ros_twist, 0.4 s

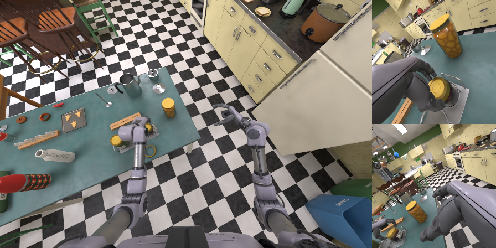R 503 -173 274, 7 88 -47, 100 -8 0, 90, tips 15 -6 124, 25 99 125, 5 99 125, -11 40 66, -27 38 59. L 510 252 103, 0 1 -100, -99 15 0, 61, tips 15 -9 124, 24 -86 125, 5 -85 126, -12 -43 56, -28 -40 51. Base. Camera 216 -2 888, 37 -1 -93, -3 -100 0

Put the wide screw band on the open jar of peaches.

right_twist: {linear: {x: 0.000, y: 0.000, z: 0.000}, angular: {x: 0.00, y: 0.00, z: 0.00}}
right_gripper: {position: 0.090}
right_thumb: {thumb_x: 0.000, thumb_y: 0.000, thumb_z: 0.000}
right_index: {index_x: 0.000, index_y: 0.000, index_z: 0.000}
right_middle: {middle_x: 0.000, middle_y: 0.000, middle_z: 0.000}
right_ring: {ring_x: 0.000, ring_y: 0.000, ring_z: 0.000}
right_little: {little_x: 0.000, little_y: 0.000, little_z: 0.000}
left_twist: {linear: {x: -0.172, y: -0.013, z: 0.061}, angular: {x: 0.01, y: -0.31, z: -0.28}}
left_gripper: {position: 0.088}
left_thumb: {thumb_x: 0.001, thumb_y: 0.028, thumb_z: -0.001}
left_index: {index_x: 0.003, index_y: -0.027, index_z: 0.000}
left_middle: {middle_x: 0.000, middle_y: -0.032, middle_z: -0.001}
left_ring: {ring_x: 0.000, ring_y: 0.005, ring_z: 0.020}
left_little: {little_x: 0.000, little_y: 0.004, little_z: 0.016}
cmd_vel: {linear: {x: 0.000, y: 0.000}, angular: {z: 0.000}}
